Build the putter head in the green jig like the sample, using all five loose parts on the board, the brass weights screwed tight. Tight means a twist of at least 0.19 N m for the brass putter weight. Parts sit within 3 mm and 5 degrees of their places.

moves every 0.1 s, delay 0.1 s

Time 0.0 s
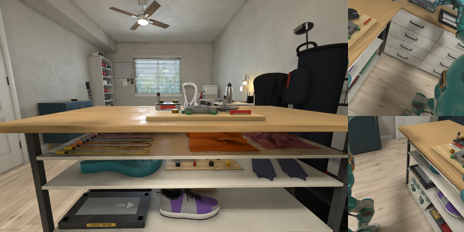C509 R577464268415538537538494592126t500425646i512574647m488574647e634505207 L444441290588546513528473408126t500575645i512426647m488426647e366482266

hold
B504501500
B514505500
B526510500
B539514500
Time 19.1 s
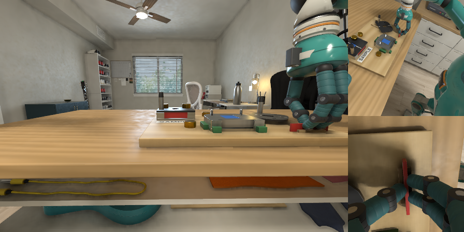C510 R564514313500599489500489401000t500492645i512509646m488509647e619463270 L444442291588546512527473408126t500575645i512426647m488426647e366483267

hold
R499498501
R499495500
R494490500
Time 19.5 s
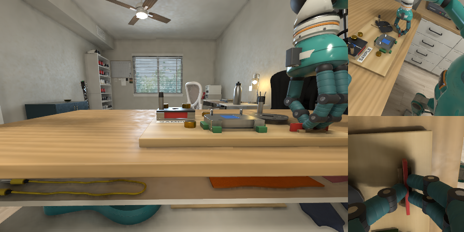C510 R564514313500599489500489401000t500492645i512509646m488508647e619463270 L444442291588546512527473408126t500575645i512426647m488426647e366483267

R486485500
R475483501501500500500
R463485501502500500500
R455490502502500500500
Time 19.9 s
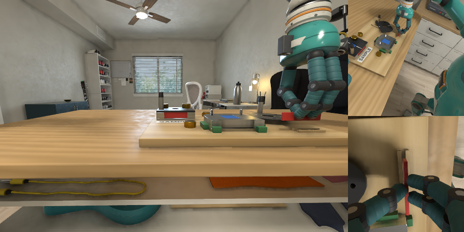C510 R558508313499599490500490401000t500492645i512509646m488508647e616461273 L444442291588546512527473408126t500575645i512426647m488426647e366483267

R450496502502501500500
R453500502502501501500
R462503502e475498517
R475504501501500500500
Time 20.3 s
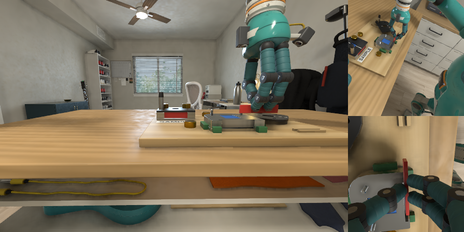C510 R538506314499600493499493400000t500492645i512509646m488508647e603460284 L444442291588546512527473408126t500575645i512426647m488426647e366483267

R486503501
R494503500
R498502500
hold
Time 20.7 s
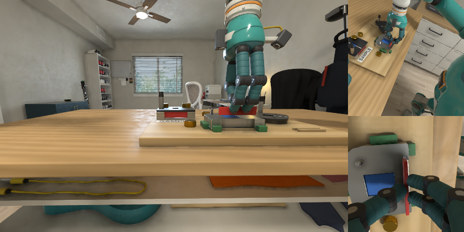C510 R530507315499600493499493400000t500492645i512509646m488508647e597459287 L444442291588546512527473408126t500575645i512426647m488426647e366483267

hold
hold
R501502499
R501503499500499500500
R500504500
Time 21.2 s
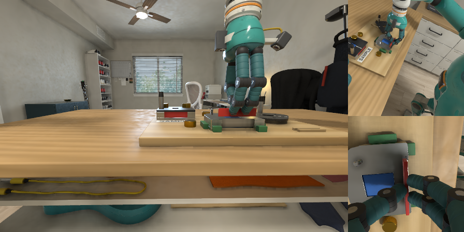C510 R530508314499600493500493400000t500492645i512509646m488508647e597460287 L444442291588546512527473408126t500575645i512426647m488426647e366483267

R500504500
R500504500
R500503500
R500500500
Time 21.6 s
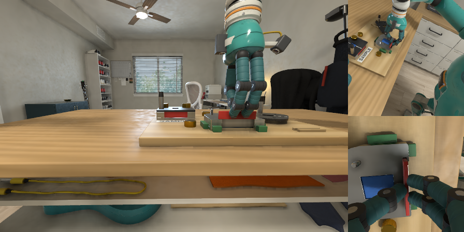C510 R530509314499600494500494400000t500492645i512509646m488508647e598460287 L444442291588546512527473408126t500575645i512426647m488426647e366483267

hold
R500500500
hold
hold
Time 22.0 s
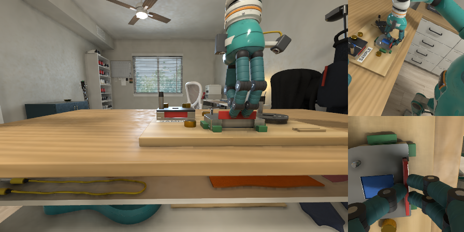C510 R530509314499600493500493400000t500492645i512509646m488508647e598460287 L444442291588546512527473408126t500575645i512426647m488426647e366483267

hold
R500500499
R500499499
R500498500
R500497500
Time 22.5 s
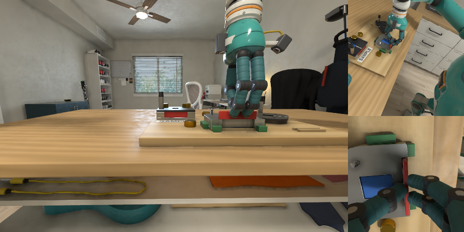C510 R530508314499600493500493400000t500492645i512509646m488508647e598460287 L444442291588546512527473408126t500575645i512426647m488426647e366483267

R500498500
R500499500
hold
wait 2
R500500500499499500500
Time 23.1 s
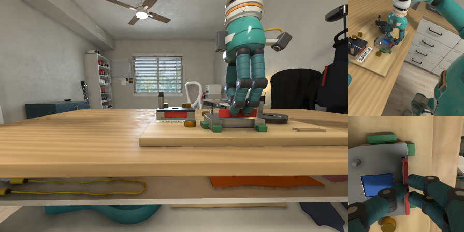C510 R530508314499600493500493400000t500492645i512509646m488508647e598460287 L444442291588546512527473408126t500575645i512426647m488426647e366483267

R500500500498499500500t500513494i500489495
R500501500497499500500
R500502501497499500500
R500502501497499500500
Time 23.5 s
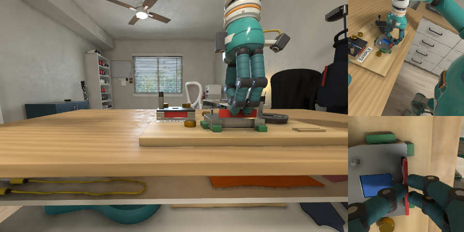C510 R530508314499600490502490400000t500492645i512509646m488508647e597460287 L444442291588546512527473408126t500575645i512426647m488426647e366483267

R500502500
R500503500
R500503500
hold
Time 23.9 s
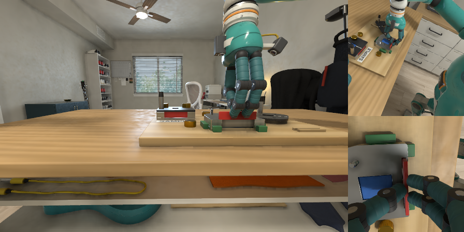C510 R530509314499599488502488401000t500492645i512509646m488508647e596461288 L444442291588546512527473408126t500575645i512426647m488426647e366483267

hold
hold
Rt500507497i500494497m500493497
Rt500501500i500499500m500499500
Rt500499500i500502500m500502500
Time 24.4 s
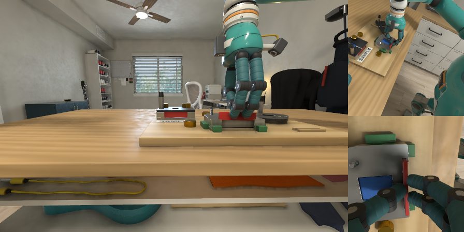C510 R530509314499599488502488401000t500491646i512509646m488508647e597461288 L444442291588546512527473408126t500575645i512426647m488426647e366483267

Rt500497500i500503500m500503500
Rt500496500i500504500m500503500
Rt500495500i500504500m500505500
Rt500494500i500502500m500503499
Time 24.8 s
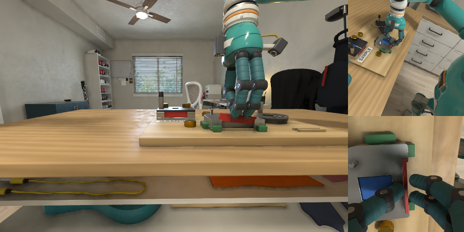C510 R530509314499599488502488401007t500488645i512513646m488512647e596461288 L444442291588546512527473408126t500575645i512426647m488426647e366483267

hold
Rt500495500
hold
Rt500499500
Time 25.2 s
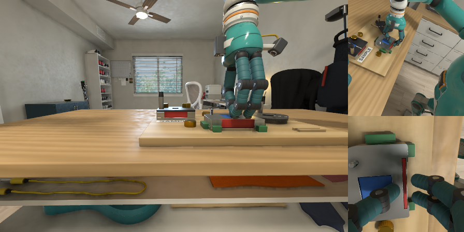C510 R530509314499599488502488401013t500484645i512514646m488514646e596461288 L444442291588546512527473408126t500575645i512426647m488426647e366483267

Rt500500501
Rt500501501
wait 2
R501497500501500500500t500501500
R501493500503500500500
R502487501509499502500
R504483502515497504500t500497500i500503500m500503500
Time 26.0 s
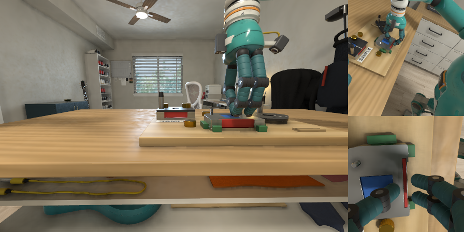C510 R530508314499600490502490400012t500485646i512514646m488514646e597460287 L444442291588546512527473408126t500575645i512426647m488426647e366483267

R508481505523495504500
R512482509528492503500t500496500i500504500m500504500
R517486515528489501500t500496500i500505500m500505500
R522490521525486497500
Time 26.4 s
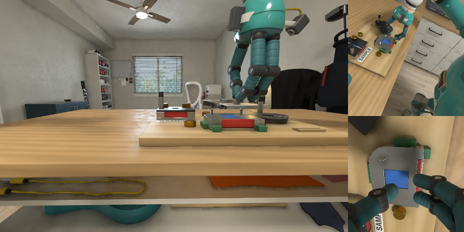C510 R534499318493596527512528405019t500481646i512517646m488517646e610456278 L444442291588546512527473408126t500575645i512426647m488426647e366483267

R527494528519483492500
R530497532512481488500
R532500534506480486500e510499489
R532500534502480486500
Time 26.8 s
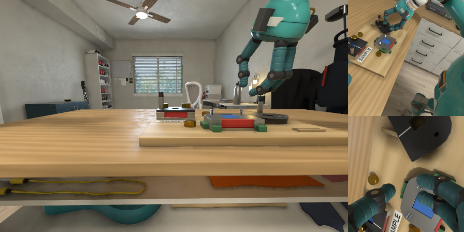C510 R545497330494588548536546419025t500479646i512520646m488521646e616457272 L444442291588546512527473408126t500575645i512426647m488426647e366483267

R530500533495481489500
R527500530488482493500
R521500525481484497500
R516500519476487501500
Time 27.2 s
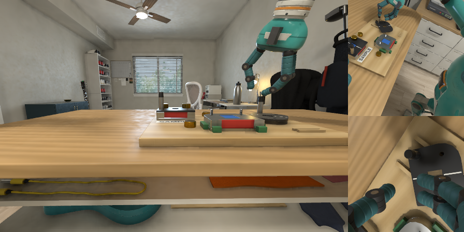C510 R558497344495592540565533431025t500479646i512521646m488521646e616457272 L444442291588546512527473408126t500575645i512426647m488426647e366483267

R510500514475490504500
R507500510477493506500
R506500507478495506500
R505502506480496505500
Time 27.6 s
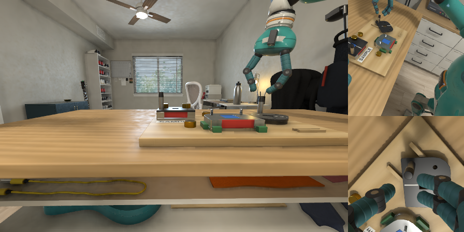C510 R563497349486599503574513434025t500479646i512521646m488521646e604457283 L444442291588546512527473408126t500575645i512426647m488426647e366483267

R503503505483497504500
R502504503487498504500
R501504502492499503500e475497509
hold
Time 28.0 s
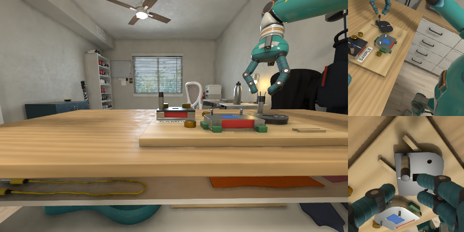C510 R564498351479595477577502436025t500479646i512521646m488521646e587458292 L444442291588546512527473408126t500575645i512426647m488426647e366483267

hold
hold
hold
hold
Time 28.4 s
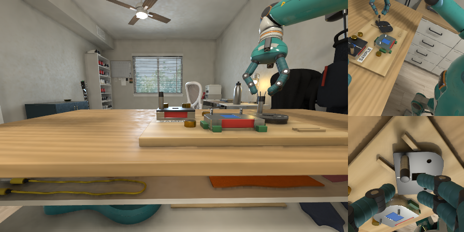C510 R564499351478594474577501437025t500479646i512521646m488521646e584457293 L444442291588546512527473408126t500575645i512426647m488426647e366483267

hold
R500500500499497500500
R499500500500493500500
R497500500500490499500
R497501500500487499500
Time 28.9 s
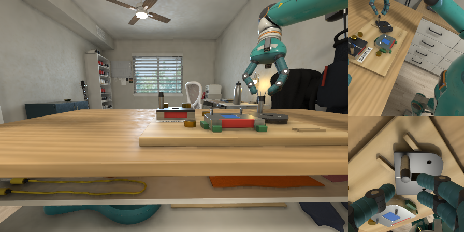C510 R564499351480594473581500442025t500479646i512521646m488521646e582457293 L444442291588546512527473408126t500575645i512426647m488426647e366483267

R497503501500487500500
R498503501500489500500
R499503500500493500500
R499503500
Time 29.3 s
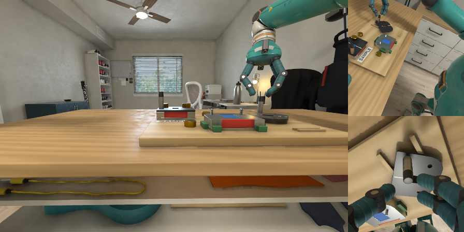C510 R563500351486594470590500457025t500479646i512521646m488521646e576457295 L444442291588546512527473408126t500575645i512426647m488426647e366483267

hold
R500501500
hold
hold
R501497500502497499500
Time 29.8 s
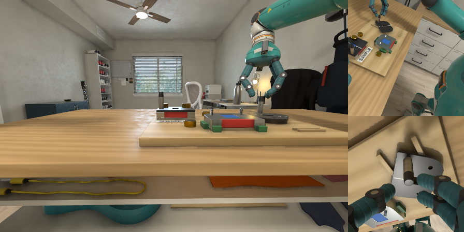C510 R563500351486594470591500458025t500479646i512521646m488521646e576457295 L444442291588546512527473408126t500575645i512426647m488426647e366483267

R501494500504494499500
R500493500507490498500
R500494500509487497500
R500497500510486497500
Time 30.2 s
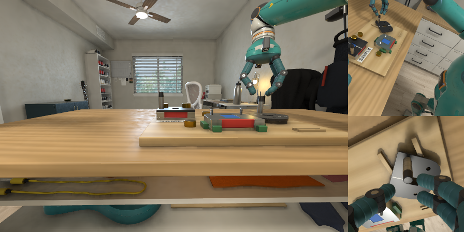C510 R563499351490596474594500466025t500479646i512521646m488521646e580455294 L444442291588546512527473408126t500575645i512426647m488426647e366483267

R501500500509487497500
R501503500506491498500
R500503500
R500502500501499500500
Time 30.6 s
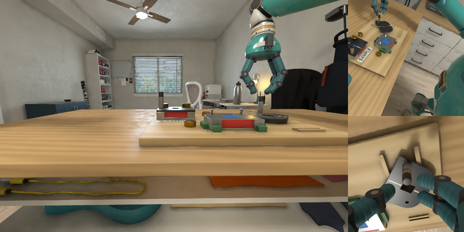C510 R564498352499599486599499484025t500479646i512521646m488521646e588454291 L444442291588546512527473408126t500575645i512426647m488426647e366483267

hold
hold
hold
R500502500
R500505500500500501500
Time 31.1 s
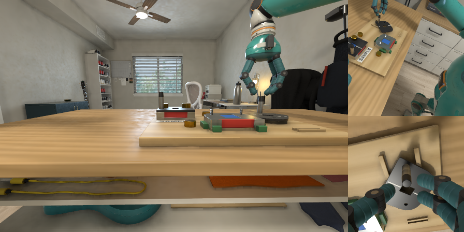C510 R564499352499599486599499485025t500479646i512521646m488521646e589454290 L444442291588546512527473408126t500575645i512426647m488426647e366483267

R500509499
R500512499
R500515499
R500516500
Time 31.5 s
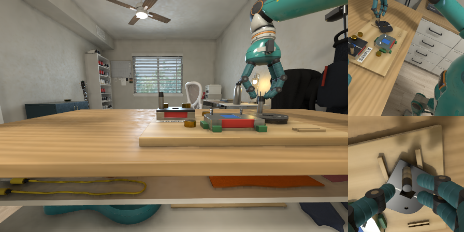C510 R564502351498599486599500485025t500479646i512521646m488521646e591456290 L444442291588546512527473408126t500575645i512426647m488426647e366483267

R500514500
R500511500
R500507500
R500504500
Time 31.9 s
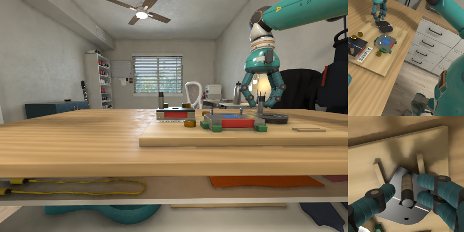C510 R564508351498599486599500485025t500479646i512521646m488521646e592459290 L444442291588546512527473408126t500575645i512426647m488426647e366483267

hold
hold
Rt500505500i500496500m500496500
Rt500506500i500495500m500495500
